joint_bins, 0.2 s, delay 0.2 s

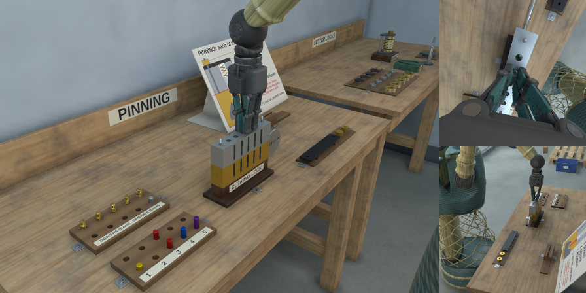R joints 168 6 -25 119 0 -47 -96, 551 -453 172, -1 0 -100, -94 33 1, 11. Torso joints 500. Camera 303 390 564, 32 -83 -46, -94 -35 -1

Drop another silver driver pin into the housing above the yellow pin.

128 128 128 128 128 128 128 59 128
